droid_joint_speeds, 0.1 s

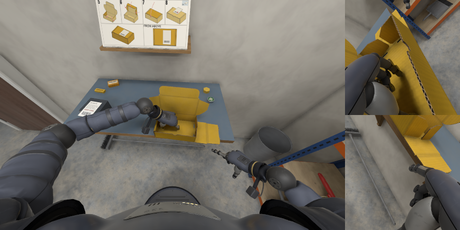R joints -49 50 10 134 50 -37 -9, 287 -262 823, 6 11 -99, 84 53 11, 86, tips 16 -13 123, 25 133 108, 6 43 74, -10 40 66, -22 39 60. L joints 56 33 -75 100 76 -54 -40, 473 12 867, 17 -2 -98, 9 100 -1, 49, tips 13 -3 124, 15 -91 126, 6 -44 73, -10 -40 65, -22 -39 59. Torso joints 728. Base. Head 0 52. Camera 122 0 1433, 62 0 -79, 0 -100 0

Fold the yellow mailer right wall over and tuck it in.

[0.29, 0.00, -0.16, -0.11, -0.16, -0.13, 0.02, 0.11, 0.000, 0.000, 0.000, 0.000, 0.000, 0.000, 0.000, 0.000, 0.000, 0.000, 0.000, 0.000, 0.000, 0.000, 0.000, 0.00, -0.01, 0.00, -0.01, 0.01, 0.00, -0.01, 0.46, 0.000, 0.000, 0.000, 0.000, 0.000, 0.000, 0.000, 0.000, 0.000, 0.000, 0.000, 0.000, 0.000, 0.000, 0.000, 0.000, 0.000, 0.000, 0.00, 0.00, 0.00]
